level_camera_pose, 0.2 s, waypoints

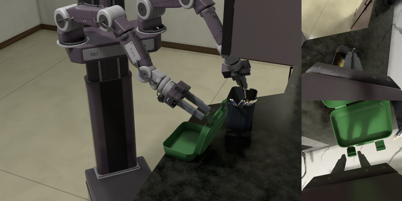R 170 759 1219, 78 41 -47, 51 0 86, 44. L 383 815 1526, 40 84 36, 90 -28 -34, 7. Camera 979, -2 50 87, 100 3 0
R542690555578541453551500586044 L596704631540584536590472466007

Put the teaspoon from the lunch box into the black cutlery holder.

R545691553 L596708631540584535590472466000
